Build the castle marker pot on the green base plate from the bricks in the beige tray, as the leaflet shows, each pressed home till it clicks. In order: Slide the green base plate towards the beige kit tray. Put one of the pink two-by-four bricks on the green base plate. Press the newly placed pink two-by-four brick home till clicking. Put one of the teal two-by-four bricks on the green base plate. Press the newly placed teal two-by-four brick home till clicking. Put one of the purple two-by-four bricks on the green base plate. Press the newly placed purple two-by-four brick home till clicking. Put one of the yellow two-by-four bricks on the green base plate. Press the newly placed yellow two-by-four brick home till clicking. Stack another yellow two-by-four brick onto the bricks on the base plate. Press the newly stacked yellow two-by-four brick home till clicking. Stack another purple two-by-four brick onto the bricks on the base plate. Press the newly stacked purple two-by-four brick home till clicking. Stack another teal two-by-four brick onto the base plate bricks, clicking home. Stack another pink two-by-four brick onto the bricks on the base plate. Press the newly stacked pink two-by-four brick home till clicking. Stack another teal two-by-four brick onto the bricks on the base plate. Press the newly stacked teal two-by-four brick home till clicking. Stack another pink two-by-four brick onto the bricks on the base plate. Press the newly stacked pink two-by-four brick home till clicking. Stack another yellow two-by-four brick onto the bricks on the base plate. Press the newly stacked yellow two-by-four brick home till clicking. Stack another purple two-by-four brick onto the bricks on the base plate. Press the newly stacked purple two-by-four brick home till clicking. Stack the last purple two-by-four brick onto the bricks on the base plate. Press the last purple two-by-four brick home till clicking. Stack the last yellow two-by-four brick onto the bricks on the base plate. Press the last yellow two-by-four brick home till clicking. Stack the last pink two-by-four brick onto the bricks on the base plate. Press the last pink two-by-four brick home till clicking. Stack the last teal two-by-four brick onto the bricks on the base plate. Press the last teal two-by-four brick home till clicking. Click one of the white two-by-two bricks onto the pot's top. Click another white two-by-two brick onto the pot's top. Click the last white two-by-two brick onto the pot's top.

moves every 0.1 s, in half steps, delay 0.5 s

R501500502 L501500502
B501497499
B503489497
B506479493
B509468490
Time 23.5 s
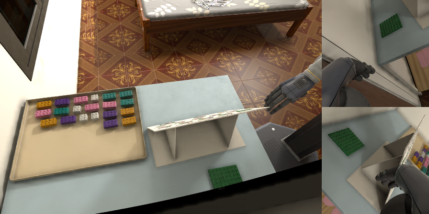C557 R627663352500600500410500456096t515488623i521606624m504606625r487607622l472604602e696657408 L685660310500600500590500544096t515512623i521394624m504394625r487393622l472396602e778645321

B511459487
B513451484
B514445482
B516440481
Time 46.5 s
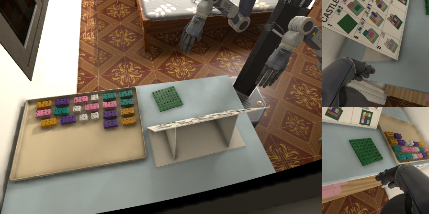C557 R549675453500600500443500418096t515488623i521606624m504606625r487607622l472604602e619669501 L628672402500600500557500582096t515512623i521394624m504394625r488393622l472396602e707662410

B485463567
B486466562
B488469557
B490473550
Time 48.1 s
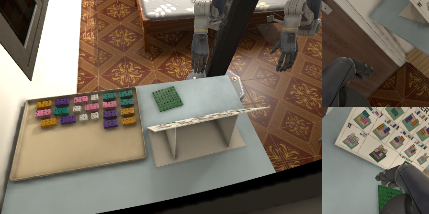C557 R555675423500600500500500400096t515488623i521606624m504606625r487607622l472604602e583669502 L649672426500600500500500600096t515512623i521394624m504394625r488393622l472396602e708662482

B503460501
B504454501
B504450501
B504445501
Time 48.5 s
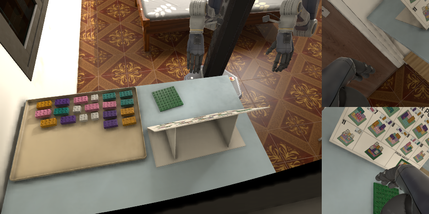C557 R547675423500600500500500400096t515488623i521606624m504606625r487607622l472604602e577669502 L641672425500600500500500600096t515512623i521394624m504394625r488393622l472396602e702662481

B504441501
B505438501
B505435501
B505433501
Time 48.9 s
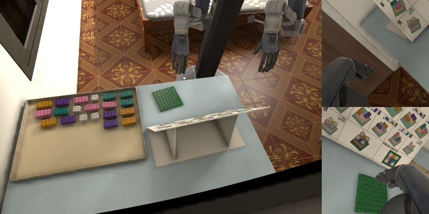C557 R529675421500600500500500400096t515488623i521606624m504606625r487607622l472604602e560669500 L623672424500600500500500600096t515512623i521394624m504394625r488393622l472396602e685662480

B505431502
B506430502
B506430501
B505430501
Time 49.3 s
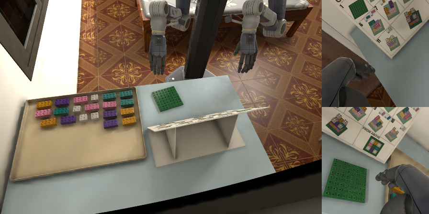C557 R503675419500600500500500400096t515488623i521606624m504606625r487607622l472604602e535669498 L597672422500600500500500600096t515512623i521394624m504394625r488393622l472396602e660662479

B505431501
B505433501
B505435501
B505438502
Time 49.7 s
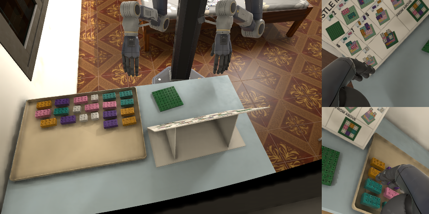C557 R473675416500600500501500400096t515488623i521606624m504606625r487607622l472604602e505669495 L567672420500600500499500600096t515512623i521394624m504394625r488393622l472396602e630662477

B505441502
B504445501
B504450501
B504455501
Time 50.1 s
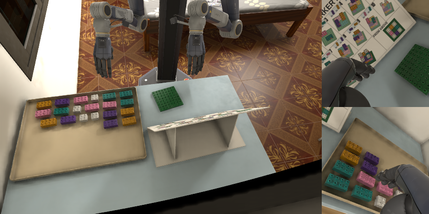C557 R443675413500600500501500400096t515488623i521606624m504606625r487607622l472604602e474669493 L537672417500600501499499600096t515512623i521394624m504394625r488393622l472396602e600662474

B503460501
B502465500
B502472500
B502478500
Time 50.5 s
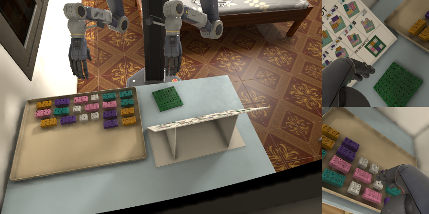C557 R418675410500600500502500400096t515488623i521606624m504606625r487607622l472604602e448669490 L512672415500600501498499600096t515512623i521394624m504394625r488393622l472396602e574662472

B501485501
B501491501
hold
hold
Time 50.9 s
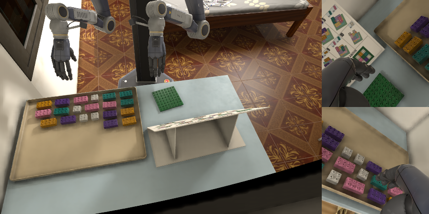C557 R401675409500600500502500400096t515488623i521606624m504606625r487607622l472604602e430669488 L495672413500600501498499600096t515512623i521394624m504394625r488393622l472396602e556662471

hold
hold
hold
hold
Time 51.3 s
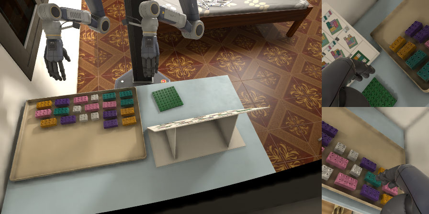C557 R396675408500600500502500400096t515488623i521606624m504606625r487607622l472604602e423669488 L490672413500600501498499600096t515512623i521394624m504394625r488393622l472396602e549662470

Ri499500500m500496500
Ri497500500m500476497r500484501l500495502
Ri496500500m501449480r500456492l502471507
Ri495500500m502444456r502437465l506442492
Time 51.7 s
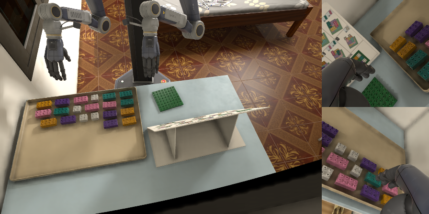C557 R396675408500600500502500400096t515488623i521606624m504606625r487607622l472604602e423669487 L490672413500600501498499600096t515512623i521394624m504394625r488393622l472396602e548662470

Rm502464456r503451448l507441464
Rm501487472r502477456l505465455
Rm501497491l501491465
Rm500499495r500500495l500500488
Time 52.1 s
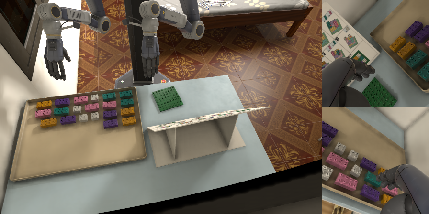C557 R396675408500600500502500400096t515488623i519606624m504592624r487598623l472601604e423669487 L490672413500600501498499600096t515512623i521394624m504394625r488393622l472396602e549662470

Rr500500498l501500498
Rr500500498l501500498
R504500499t500507502i500487502r500501497l500501497 L508500504
R511504491498496504500t500512502i500483502 L526502509
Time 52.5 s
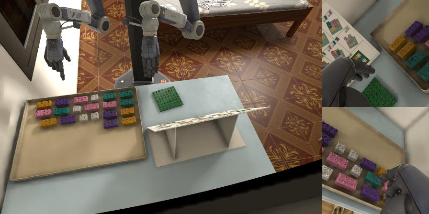C557 R396675408500600500502500400072t515488623i515605624m506544579r490540572l479538569e423669487 L490672413500600501498499600096t515512623i521394624m504394625r488393622l472396602e549662470

R517508483498494507500t500511501i500484501 L541504515
R526512475499494508500t500511500i500489500 L551504517e514508561
R534516466499494508500t500509500i500489500 L559504518e541494552
R538520458498494507500t500510500i500488500 L566504520e577472540
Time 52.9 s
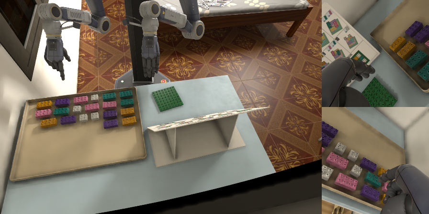C557 R396675408500600500502500400072t515488623i515605624m506544575r490540568l479538562e423669487 L490672413500600501498499600096t515512623i521394624m504394625r488393622l472396602e548662470

R543524451498494507500t500511500i500489500 L576506522e594458544
R549528446498494507500t500509500i500495500 L584508526
R549528446498494507500t500509500i500497500 L588510528
R547530447498494507500t500499500i500497500 L590508529e584426581
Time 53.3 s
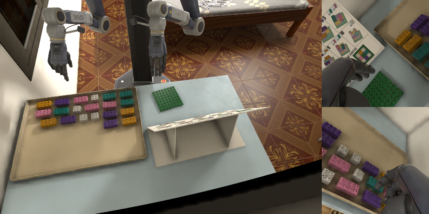C557 R401677403495600500506500400048t515502625i515585626m506544575r490540566l478539560e423669488 L500673415500600500498500600096t515512623i521394624m504394625r488393622l472396602e551664480

R545534452498492507500t500509498i501486497m500500498r500500498l501500498 L591508531e593394576
R541538455498492507500t500504500i500499500m500500499r500500499l501500500 L594508531e593366571
R533538465498494507500t500505500m500500501 L595508530e575350565
R524536475496494508500i499507501m500500501r500500501l500500501 L594508528e555344556
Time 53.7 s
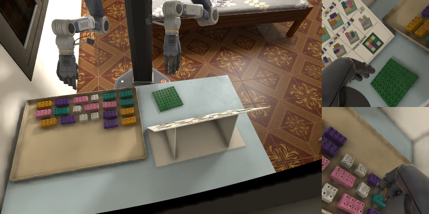C557 R410683391490599499511500401031t515514625i515574626m506544575r490540566l478539560e423669485 L517674420500600500498500600096t515512623i521394624m504394625r488393622l472396602e569656491

R514532483498494507500 L591508528e538340539
R506528492498496504500 L586508527e522350520
R502520499 L581506526e507370512
R500514503498498501500 L577504524e495402509
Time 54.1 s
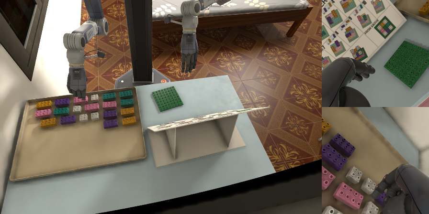C557 R419691380485599498516500401021t515520624i516568625m506543573r490540565l479539559e423668479 L537677426500600500498500600096t515512623i521394624m504394625r488393622l472396602e589634508

R498508501 L570504522e493422504
R498506501500500500500 L561506520e495438497
L554504518
R498502501 L546504514
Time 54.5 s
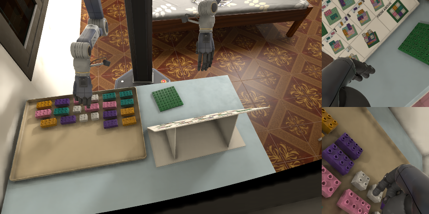C557 R422698377480598496519500402023t515520625i515573625m506543574r490540566l479539560e423668478 L557679431500600501498499600096t515512623i521394624m504394625r488393622l472396602e598600517

L533502511
L514500507
hold
hold
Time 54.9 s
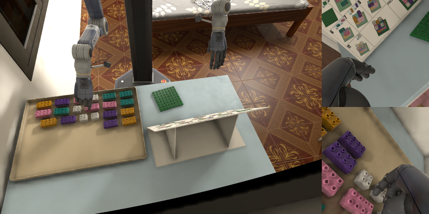C557 R422700377480598496520500402023t515520625i515573625m506543574r490540566l479539560e423668479 L572680435500600500498500600096t515512623i521394624m504394625r488393622l472396602e596581518

L498498501
L498498501
R496496501
R490492498
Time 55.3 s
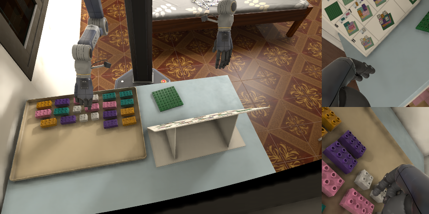C557 R422700377480598496520500402023t515520625i515573625m506543574r490540566l479539560e423668479 L578681437500600500498500600096t515512623i521394624m504394625r488393622l472396602e596576517

R486492496
R490500498
R496506501
R498506501
hold
R500502503
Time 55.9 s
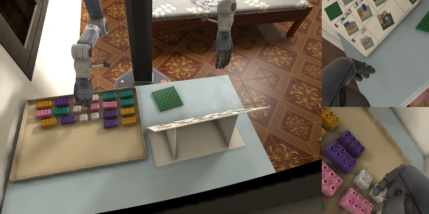C557 R421699377480598496520500402023t515520625i515573625m506543574r490540566l479539560e423668479 L578681437500600500498500600096t515512623i521394624m504394625r488393622l472396602e596576517

hold
hold
hold
R497512503
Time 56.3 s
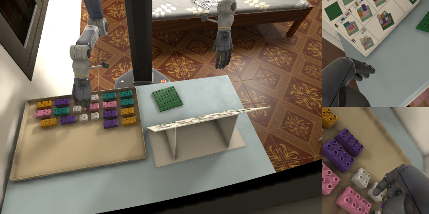C557 R420700376480598496520500402023t515520625i515573625m506543574r490540566l479539560e423668478 L578681437500600500498500600096t515512623i521394624m504394625r488393622l472396602e596576517

R496522501
R496524501
R498522501
R498516501
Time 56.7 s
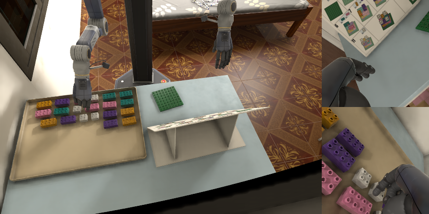C557 R420700376480598496520500402023t515520625i515573625m506543574r490540566l479539560e423668478 L578681437500600500498500600096t515512623i521394624m504394625r488393622l472396602e596576517

R498510501
R498504501
hold
hold
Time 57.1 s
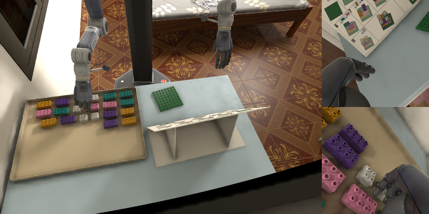C557 R420705376480598496520500402023t515520625i515573625m506543574r490540566l479539560e423668479 L578681437500600500498500600096t515512623i521394624m504394625r488393622l472396602e596576517

Rt500506500i500496500
hold
Rt500506500i500495500
Rt500505500i500495500
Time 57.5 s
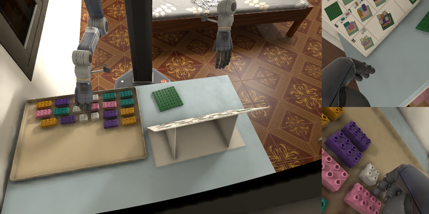C557 R420707376480598496520500402023t515520625i515573625m506543574r490540566l479539560e423668480 L578681437500600500498500600096t515512623i521394624m504394625r488393622l472396602e596576517

Rt500506499i500494499
Rt501518495i502482495m500500498r500500498l500500498
Rt503530489i505471489m500500497r500500497
Rt503533486i505468486m500500497l501500497
R498496501t503533486i504467486m500500497r500500497
R498484501t505532487m500500497r500500497l501501497
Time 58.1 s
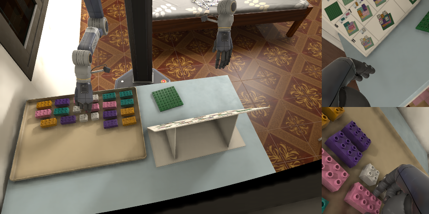C557 R420707376480598496520500402016t515526625i515569626m506543574r490540566l479539560e423668480 L578681437500600500498500600096t515512623i521394624m504394625r488393622l472396602e596576517

R503468500m500500497
R522456505500498500500t509532487m500500497r500500497l500500498
R546456508500496500500m500500497l500500498
R576468512500496500500t507533486m500500497r500501497l500500498
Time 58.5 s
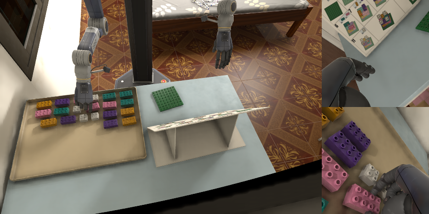C557 R420707376480598496520500402012t513529624i521568626m506543571r490540563l479539557e423668480 L578681437500600500498500600096t515512623i521394624m504394625r488393622l472396602e596576517

R595484514500496500500
R604494515500494500500m500501497r500501498l500501498
R605500516500494500500
R605502516500496500500r500501498
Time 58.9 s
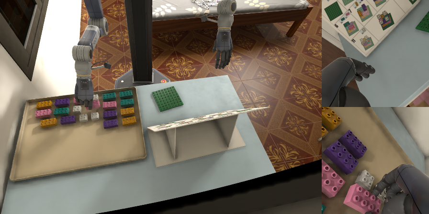C557 R424700377480598496521500402013t515528624i517568625m506543567r490540560l479540555e423668479 L578681437500600501498499600096t515512623i521394624m504394625r488393622l472396602e596576517

R607502515499496498500
R605502516500494497500
R605502516502494499500r499502499l500501499
R605502516500496500500
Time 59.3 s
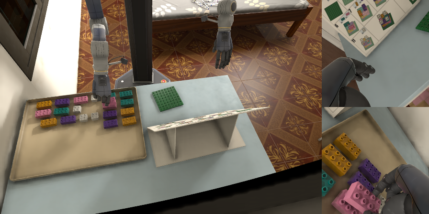C557 R445697379479598495525500403013t517528624i517568625m506544564r490541558l478541552e425668478 L578681437500600500498500600096t515512623i521394624m504394625r488393622l472396602e596576517

R605502516500496500500
R604502515500494500500
R604500515499494498500
R605500516499494498500
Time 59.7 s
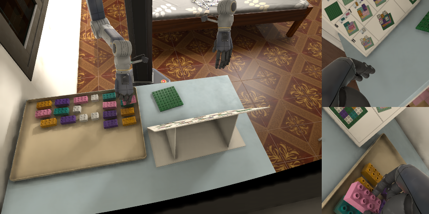C557 R468697382480598494528500404013t517528624i517568625m506544563r490542556l478541551e428667474 L578681437500600500498500600096t515512623i521394624m504394625r488393622l472396602e596576517

R602504516
R591506515500496497500
R576506512500494497500
R555508509
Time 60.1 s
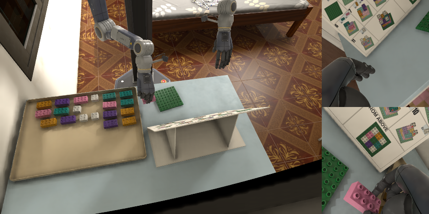C557 R492698384480598494532500405013t517528624i517568625m506544563r490543555l478542551e436664466 L578681437500600501498499600096t515512623i521394624m504394625r488393622l472396602e596576517

R534510506
R514510504500498500500
R503508503
R498506501
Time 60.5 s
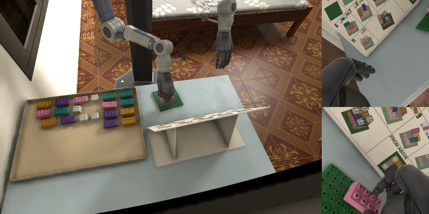C557 R513699387481598493535500406013t517528624i517568625m506544563r490543555l478542551e447658460 L578681437500600501498499600096t515512623i521394624m504394625r488393622l472396602e596576517

R498504501
R498502501
R498500501
hold
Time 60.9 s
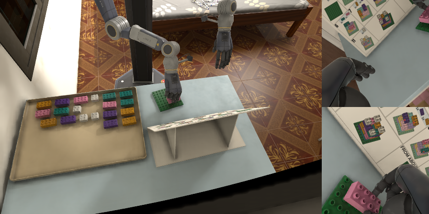C557 R520702388480598493536500407013t517528624i517568625m506544563r490543555l478542551e453654458 L578681437500600500498500600096t515512623i521394624m504394625r488393622l472396602e596576517

hold
hold
hold
R497498503
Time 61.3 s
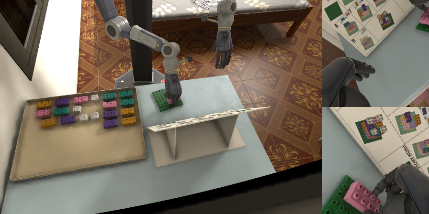C557 R520703388481598493537500407013t517528624i517568625m506544563r490543555l478542551e453654458 L578681437500600500498500600096t515512623i521394624m504394625r488393622l472396602e596576517

hold
R496498501
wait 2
R497502503497502500500
R496506501496506501500
R496508501
R498506501
R498506501
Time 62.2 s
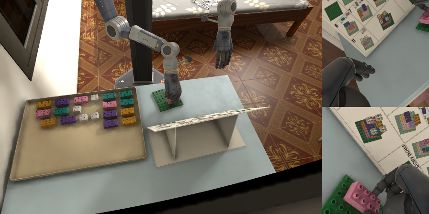C557 R520703388481598493536500407013t517528624i517568625m506544563r490543555l478542551e453654458 L578681437500600500498500600096t515512623i521394624m504394625r488393622l472396602e596576517

R498508501
R497512503
R497516503
R497526503
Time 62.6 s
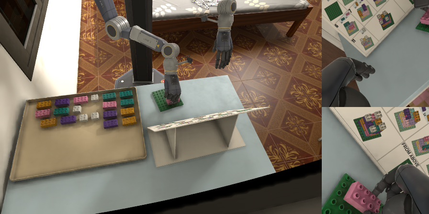C557 R520704388480598492534499406013t517528624i517568625m506544563r490543555l478542551e453654458 L578681437500600500498500600096t515512623i521394624m504394625r488393622l472396602e596576517

R495532504
R495532504t503533487
hold
R493524504
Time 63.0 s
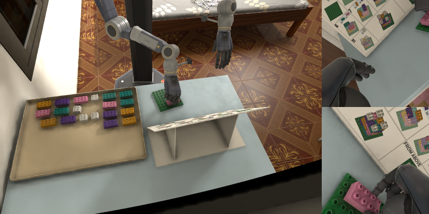C557 R520706387480598491534498406013t516528624i517568625m506544563r490543555l478542551e453654458 L578681437500600500498500600096t515512623i521394624m504394625r488393622l472396602e596576517

R491518502
R491514502
R493510504
R493510504
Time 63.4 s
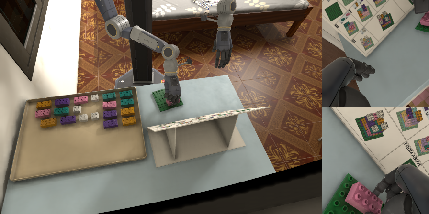C557 R520706387481598490534497406013t514528624i516568625m506544563r490543555l478542551e453654458 L578680437500600500498500600096t515512623i521394624m504394625r488393622l472396602e596576517

hold
hold
R493502504
R493496504
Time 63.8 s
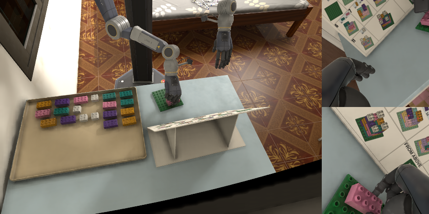C557 R520706387480598490534498406013t513528624i516567625m506544563r490543555l478542551e453654458 L578681437500600500498500600096t515512623i521394624m504394625r488393622l472396602e596576517

R495494504
R497492503
hold
hold
hold
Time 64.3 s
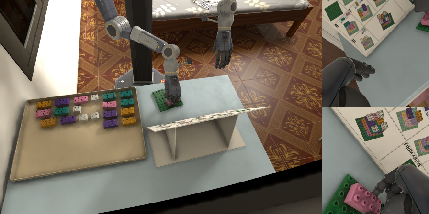C557 R520706387480598491534498406013t514528624i517568625m506544563r490543555l478542551e453654458 L578681437500600500498500600096t515512623i521394624m504394625r488393622l472396602e596576517

R500500503497508497500
R498500504495514494500
R498504504496512495500
R497506503
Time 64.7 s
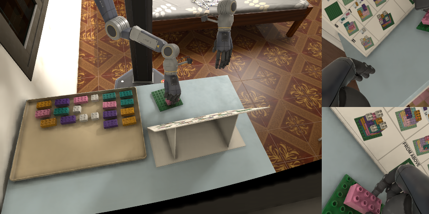C557 R519705388480598491534499406013t514528624i517567625m506544563r490543555l478542551e453655458 L578681437500600500498500600096t515512623i521394624m504394625r488393622l472396602e596576517

R498510501
R498516501
R497524503
R497530503
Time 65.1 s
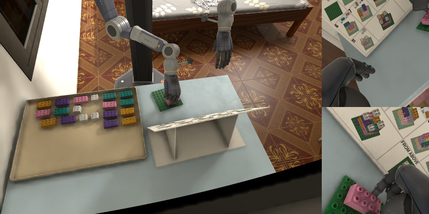C557 R520705388482598491529496404013t514528624i517567625m506544563r490543555l478542551e453655459 L578681437500600501498499600096t515512623i521394624m504394625r488393622l472396602e596576517

R497528503
hold
R496520501
R496514501
